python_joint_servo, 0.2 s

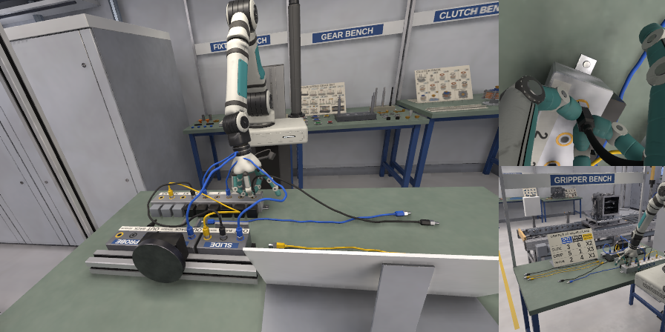R joints 8 17 134 24 23 3, 473 -16 56, 17 13 -98, 83 -55 7, 10, tips 0 -14 132, 89 -29 145, 7 12 132, -7 9 131, -90 -30 145. Torso joints 659. Base. Camera 1152 87 473, -90 -14 -41, -10 99 -11
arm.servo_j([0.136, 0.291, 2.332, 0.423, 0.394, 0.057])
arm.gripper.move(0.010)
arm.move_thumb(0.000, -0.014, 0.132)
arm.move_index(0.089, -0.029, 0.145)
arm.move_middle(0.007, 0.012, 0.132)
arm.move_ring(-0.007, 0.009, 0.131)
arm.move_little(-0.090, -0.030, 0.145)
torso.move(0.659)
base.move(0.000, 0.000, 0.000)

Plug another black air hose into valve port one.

arm.servo_j([0.138, 0.279, 2.337, 0.412, 0.403, 0.066])
arm.gripper.move(0.012)
arm.move_thumb(0.000, -0.015, 0.132)
